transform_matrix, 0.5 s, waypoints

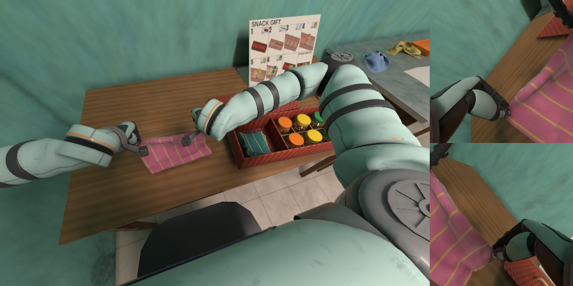R 437 -74 135, 11 0 -99, 99 10 10, 0, tips 12 32 106, 17 44 106, 3 42 106. L 435 129 136, 10 0 -99, -99 10 -10, 0, tips 11 -32 105, 14 -43 105, 3 -41 105. Base. Head -17 52. Camera 133 -22 544, 48 -18 -86, -29 -96 4
right matrix: -0.101 0.989 0.105 0.437 0.995 0.102 -0.005 -0.074 -0.016 0.104 -0.994 0.135; gripper: 0.000; thumb: 0.012 0.032 0.106; index: 0.017 0.044 0.106; middle: 0.003 0.042 0.106
left matrix: -0.103 -0.989 0.104 0.435 -0.995 0.104 0.000 0.129 -0.011 -0.103 -0.995 0.136; gripper: 0.000; thumb: 0.011 -0.032 0.105; index: 0.014 -0.043 0.105; middle: 0.003 -0.041 0.105
base: 0.000 0.000 0.000
head: -0.300 0.902

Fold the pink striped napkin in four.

right matrix: -0.099 0.969 0.227 0.450 0.995 0.102 -0.002 -0.065 -0.025 0.226 -0.974 0.194; thumb: 0.015 0.051 0.099; index: 0.016 0.032 0.101; middle: 0.004 0.036 0.103
left matrix: -0.102 -0.968 0.230 0.450 -0.994 0.105 0.001 0.138 -0.025 -0.229 -0.973 0.194; thumb: 0.014 -0.049 0.098; index: 0.016 -0.031 0.101; middle: 0.004 -0.037 0.103
